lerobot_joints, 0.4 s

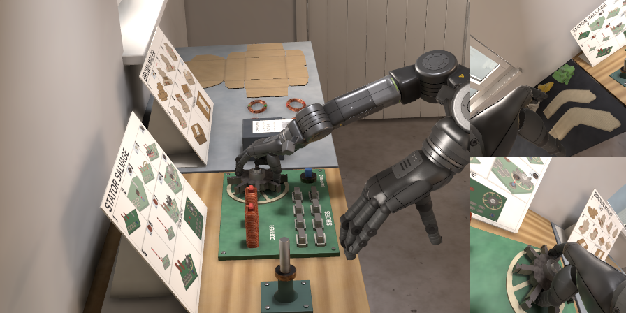R joints 119 57 -122 74 -121 42 -115, 691 -492 35, 18 -8 -98, 88 -43 20, 76, tips 15 2 125, 23 94 125, 7 94 125, -10 43 55, -22 42 50. L joints 136 51 -75 91 -93 101 -141, 528 281 360, -1 0 -100, -100 0 1, 96, tips 15 12 123, 21 -106 124, 4 -106 125, -13 -107 122, -28 -104 102. Torso joints 140. Base. Camera 723 1145 939, 1 -89 -45, -100 1 -5
{"right_j1.pos": 118.9, "right_j2.pos": 57.1, "right_j3.pos": -122.2, "right_j4.pos": 74.3, "right_j5.pos": -121.0, "right_j6.pos": 41.9, "right_j7.pos": -115.3, "right_grip.pos": 80, "right_thumb_x.pos": 15.2, "right_thumb_y.pos": 2.2, "right_thumb_z.pos": 124.6, "right_index_x.pos": 23.2, "right_index_y.pos": 93.5, "right_index_z.pos": 125.3, "right_middle_x.pos": 7.0, "right_middle_y.pos": 93.8, "right_middle_z.pos": 125.4, "right_ring_x.pos": -9.8, "right_ring_y.pos": 43.0, "right_ring_z.pos": 55.5, "right_little_x.pos": -21.8, "right_little_y.pos": 41.9, "right_little_z.pos": 50.5, "left_j1.pos": 135.6, "left_j2.pos": 51.5, "left_j3.pos": -75.5, "left_j4.pos": 90.9, "left_j5.pos": -92.8, "left_j6.pos": 101.0, "left_j7.pos": -141.2, "left_grip.pos": 100, "left_thumb_x.pos": 15.1, "left_thumb_y.pos": 12.0, "left_thumb_z.pos": 123.1, "left_index_x.pos": 21.1, "left_index_y.pos": -105.7, "left_index_z.pos": 124.2, "left_middle_x.pos": 4.0, "left_middle_y.pos": -106.2, "left_middle_z.pos": 125.3, "left_ring_x.pos": -12.5, "left_ring_y.pos": -106.9, "left_ring_z.pos": 121.5, "left_little_x.pos": -28.1, "left_little_y.pos": -104.4, "left_little_z.pos": 102.2, "t1.pos": 139.8, "forward.pos": 0.0, "left.pos": 0.0, "turn_left.pos": 0.0}

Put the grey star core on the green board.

{"right_j1.pos": 118.8, "right_j2.pos": 57.2, "right_j3.pos": -122.1, "right_j4.pos": 74.4, "right_j5.pos": -121.7, "right_j6.pos": 41.7, "right_j7.pos": -114.7, "right_grip.pos": 84, "right_thumb_x.pos": 15.1, "right_thumb_y.pos": -0.6, "right_thumb_z.pos": 124.4, "right_index_x.pos": 22.9, "right_index_y.pos": 95.9, "right_index_z.pos": 125.2, "right_middle_x.pos": 7.4, "right_middle_y.pos": 96.1, "right_middle_z.pos": 125.6, "right_ring_x.pos": -9.9, "right_ring_y.pos": 43.2, "right_ring_z.pos": 55.1, "right_little_x.pos": -21.5, "right_little_y.pos": 41.9, "right_little_z.pos": 50.5, "left_j1.pos": 135.6, "left_j2.pos": 51.5, "left_j3.pos": -75.5, "left_j4.pos": 90.9, "left_j5.pos": -92.8, "left_j6.pos": 101.0, "left_j7.pos": -141.2, "left_grip.pos": 100, "left_thumb_x.pos": 15.1, "left_thumb_y.pos": 12.0, "left_thumb_z.pos": 123.1, "left_index_x.pos": 21.1, "left_index_y.pos": -105.6, "left_index_z.pos": 124.2, "left_middle_x.pos": 4.0, "left_middle_y.pos": -106.2, "left_middle_z.pos": 125.3, "left_ring_x.pos": -12.5, "left_ring_y.pos": -106.9, "left_ring_z.pos": 121.5, "left_little_x.pos": -28.1, "left_little_y.pos": -104.4, "left_little_z.pos": 102.2, "t1.pos": 140.0, "forward.pos": -0.1, "left.pos": 0.0, "turn_left.pos": 0.0}
